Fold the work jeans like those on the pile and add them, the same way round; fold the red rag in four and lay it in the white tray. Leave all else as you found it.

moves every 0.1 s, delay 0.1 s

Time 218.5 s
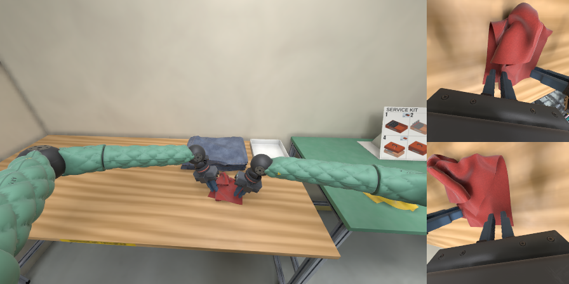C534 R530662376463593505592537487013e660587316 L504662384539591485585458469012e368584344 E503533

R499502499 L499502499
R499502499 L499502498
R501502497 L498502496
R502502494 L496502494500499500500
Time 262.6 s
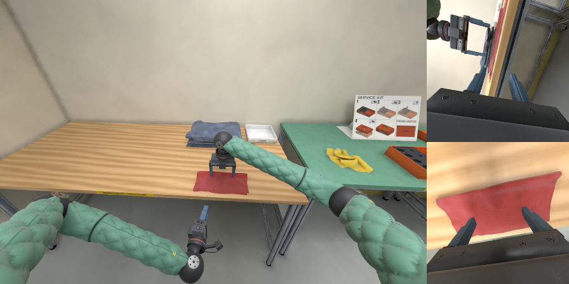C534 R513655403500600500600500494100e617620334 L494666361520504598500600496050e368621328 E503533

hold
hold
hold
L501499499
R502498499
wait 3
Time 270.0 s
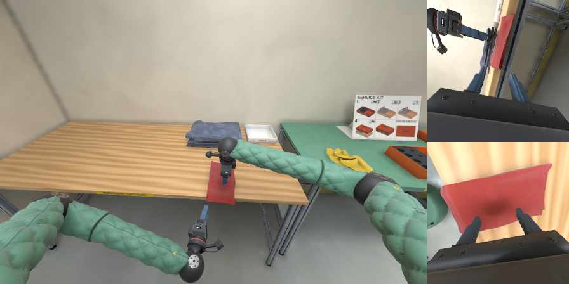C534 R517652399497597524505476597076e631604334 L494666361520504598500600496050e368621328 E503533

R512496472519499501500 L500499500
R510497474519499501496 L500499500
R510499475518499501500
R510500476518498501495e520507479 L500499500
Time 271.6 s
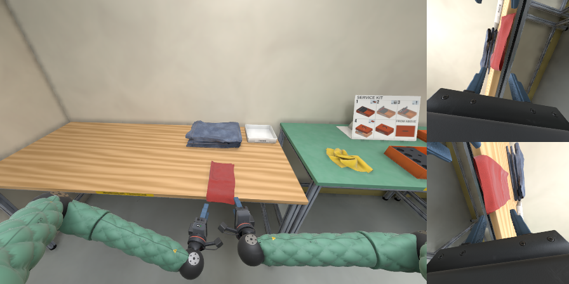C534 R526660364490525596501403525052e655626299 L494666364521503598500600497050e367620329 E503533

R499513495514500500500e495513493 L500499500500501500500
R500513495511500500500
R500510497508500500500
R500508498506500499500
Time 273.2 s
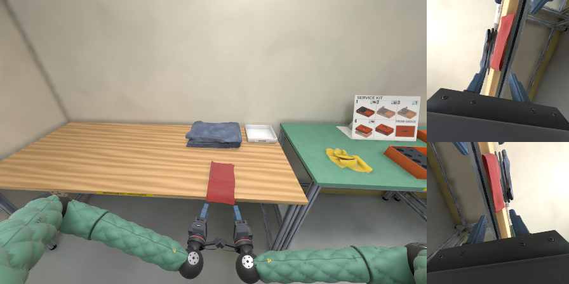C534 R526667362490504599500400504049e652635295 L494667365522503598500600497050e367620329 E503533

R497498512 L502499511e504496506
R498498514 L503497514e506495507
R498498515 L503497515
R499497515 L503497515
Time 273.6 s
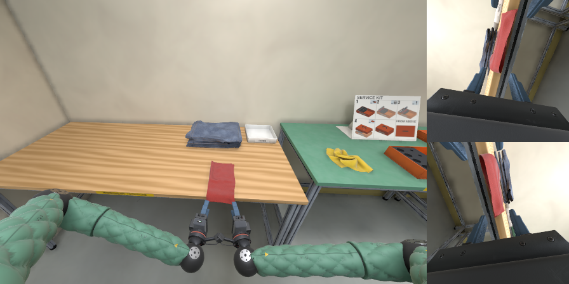C534 R525667367490504599500400504049e651634297 L495667369522503598500600497050e368618331 E503533

R499497515e496496509 L503498514500500499500
R499498512e496496509 L503497512
R499498510 L502498510
R500498506 L501498507
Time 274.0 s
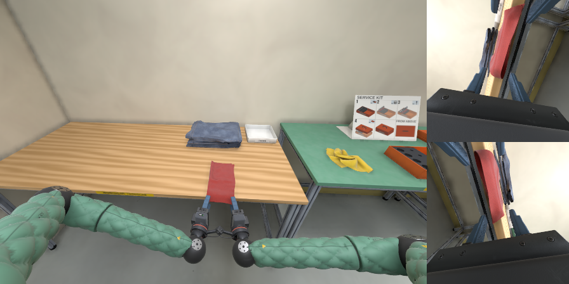C534 R524666373490503599500400503049e650633300 L496666375522503598501600497050e369617332 E503533

R500497504500500500496 L500498504500500500495
R500497501 L500496501
R500496500501500500491 L500495499500500500490
R500495498 L500495498
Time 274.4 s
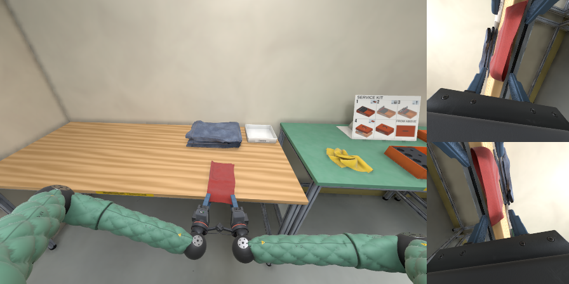C534 R524666375490504599500400504045e650632301 L497666377522503598501600497045e369616333 E503533

R500495497500500500494 L499495497500500500494
R499495496 L499495497
R499495496500500500494 L500495496500500500494
R500495496 L500495496e502497503
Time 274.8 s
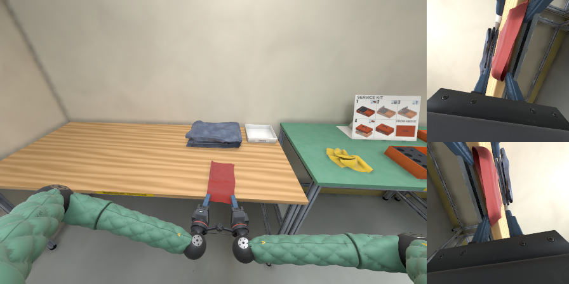C534 R524664375490503599500400503034e650632300 L496664376522503598501600496034e368616333 E503533

R500495496500500500495 L500495496501500500495
R500495497 L500495498
R500496499500500500496 L500496498500500500496
R500496501 L499496500
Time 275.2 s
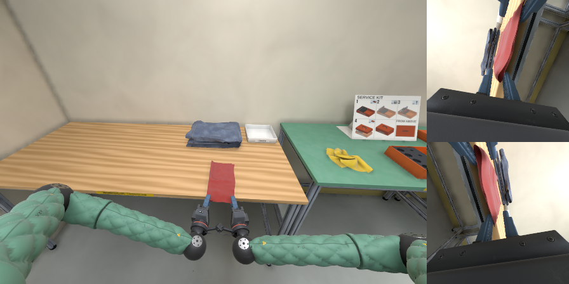C534 R524663373490504599500400504023e650632300 L496663375522503598501600497023e368615333 E503533

R500496502500500500497 L500496502500500500497
R500497503 L500497503
R500497503 L500498503
hold
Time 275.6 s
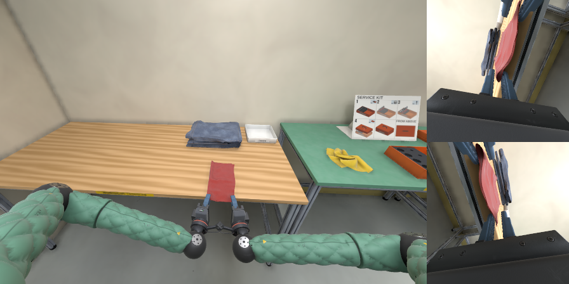C534 R524662374490504599500400504016e651631301 L497662376522503598501600497016e368614333 E503533

hold
R500499499
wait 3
R500499500501500500495 L501499499500500501495
R500499500501500500492 L501499499499500501492
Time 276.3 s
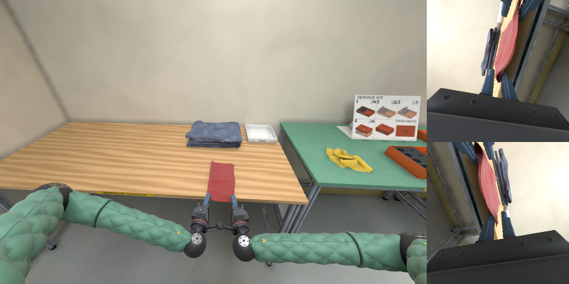C534 R524662375490504599500400504016e650631301 L496662377522503598501600497016e368614333 E503533

R500500500
R500500499500500500495 L500499499500500500495
R500500499 L500500499
hold
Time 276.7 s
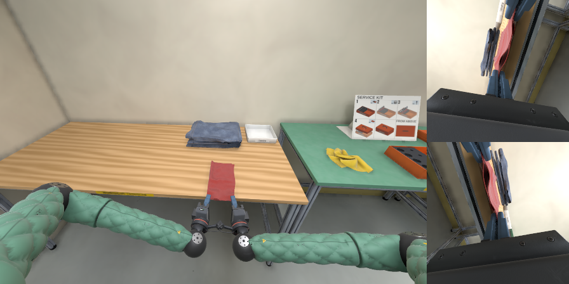C534 R524662375490503599500400503002e650631301 L497662377522504598500600496003e368614334 E503533

hold
L500499498
R500498498 L500498498
hold
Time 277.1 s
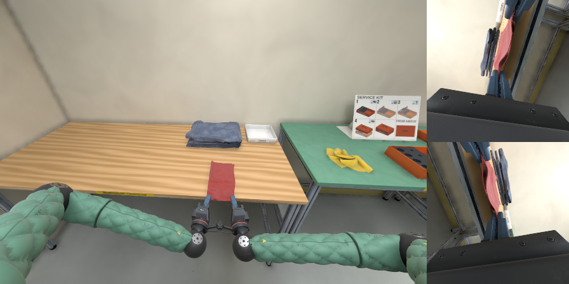C534 R524662375490503599500400503002e650631300 L497662377522504598500600496003e368614333 E503533

hold
hold
R499493498498500500500e500495505 L499492498498500500500
R499486497495500501500e502491506 L499486497495500501500
R500479497491500501500e504486507 L499479497492500501500
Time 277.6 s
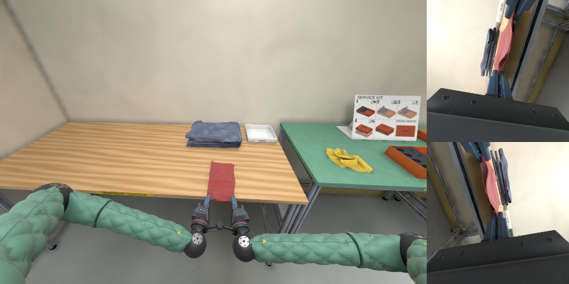C534 R524661375490504599500400504002e651631301 L497661376522505598500600495003e368614333 E503533

R500476497488500500500 L499475497489500501500
R500474497486500501500 L499473497486499501500e492477506
R499475498484500501500 L499474498483499501500e493474507
R500477499482500501500 L500477499482500501500e494473507
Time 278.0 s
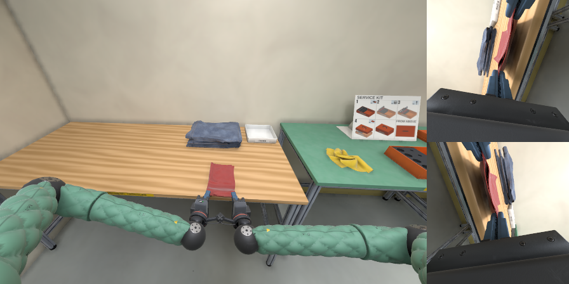C534 R525653374490519598501402519002e653625303 L496652376521519596498598481003e365607335 E503533

R500479499482500501500 L500480499483500501500e494474507
R500481499482500501500 L500482499483500501500
R499481499482500501500 L500482499482500501500
R500482500483500501500 L500482499482500501500
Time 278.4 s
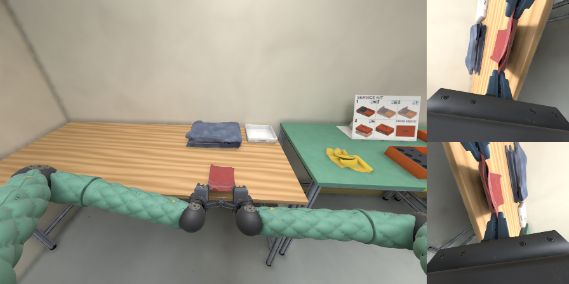C534 R525644374490543590503410543002e654616308 L496644375521543588497590457003e362596337 E503533

R500483499483500501500 L500483500483500501500
R500484501482500501500 L500484501483500501500e499475506
R500483503482500501500 L500484503482500501500e501472507
R500485504482500501500 L501485504482500501500
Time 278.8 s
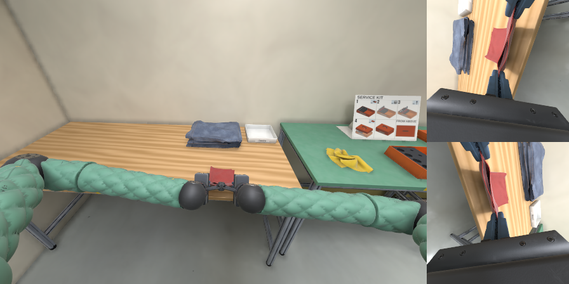C534 R525638374489563577504423564002e654609313 L496638376520563575496577436003e361587339 E503533

R500486504482500501500 L501486505482500501500
R500487504484500501500e496482512 L501487504484500501500
R500489504486500501500 L500488504486500501500
R500491503490500501500 L500492503490500500500
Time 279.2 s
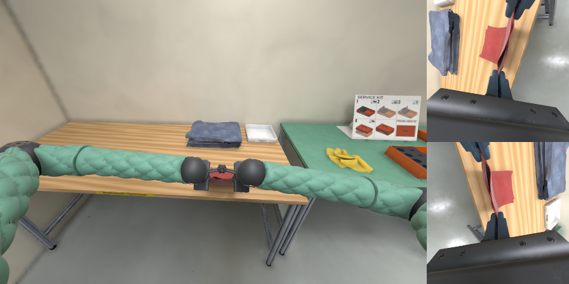C534 R525633376488580559505441580002e654601318 L496632378519580558495559420003e361577341 E503533

R500494502493500500500 L500495502493500500500
L500497500
hold
R500499499
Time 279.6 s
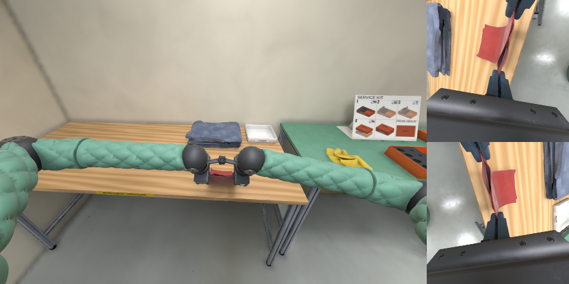C534 R525631377487586550505450586002e653598320 L497631379518585549495550414003e362574342 E503533

hold
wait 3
L499499499
hold
hold
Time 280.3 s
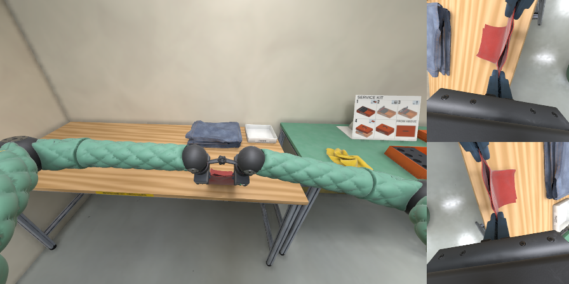C534 R525631377488585550506450586002e653598320 L496631379518585549495550414003e362574342 E503533

L500499499
hold
R500499500499500500500 L500499500499500500500
R500499502497500500500 L500499502497500500500
R500500506495500501500 L501499506494500500500
R501500508492500501500 L501500509492500501500
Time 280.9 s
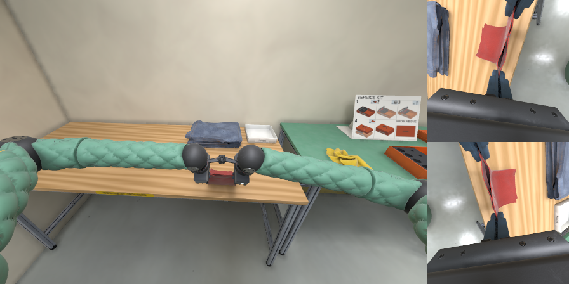C534 R525631378487587548506452588002e652598320 L496631380518587546495548412003e361574342 E503533

R502500511490500501500 L501500512490500501500
R501500513488500501500 L502500514488500501500
R501502515486500501500 L502501516486500500500
R501502516484500501500 L502502517485500501500
